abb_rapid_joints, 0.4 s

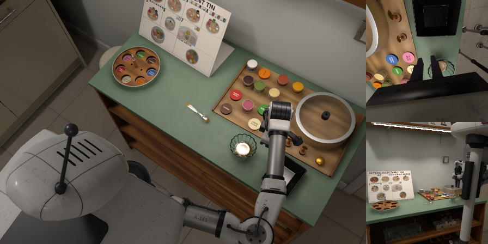R joints 86 93 -84 105 -85 95 -71, 648 -271 133, 0 0 -100, -100 0 0, 20. Torso joints 638. Base. Camera 119 -335 1312, 35 29 -89, 49 -87 -9
MoveAbsJ [86.3,93.3,-83.9,105.3,-85.3,95.2,-70.6], vmax, fine, tool0;
g_MoveTo 19.7;
Set_torso [637.7];
Set_base [0.0,0.0,0.0];

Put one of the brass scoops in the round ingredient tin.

MoveAbsJ [86.6,93.3,-83.7,105.6,-85.3,95.2,-70.6], vmax, fine, tool0;
Set_base [91.0,5.2,-5.0];
